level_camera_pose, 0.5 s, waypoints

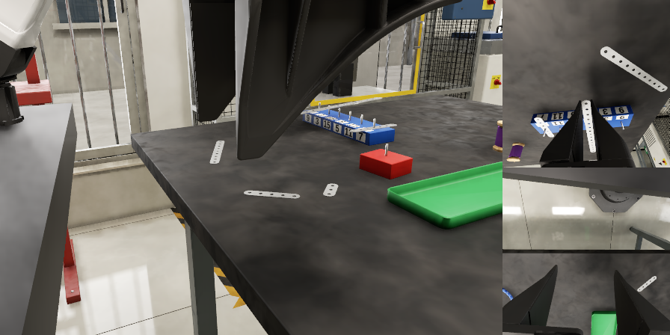R -15 50 223, -1 100 2, -35 -2 94, 75. L 65 141 677, 35 92 18, -43 -1 90, 12. Camera 186, -1 34 94, 100 2 0
R496512306499600502465498594075 L516535419535592518457499590012

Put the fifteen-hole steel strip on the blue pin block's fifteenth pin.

L518535419537591518454501589007
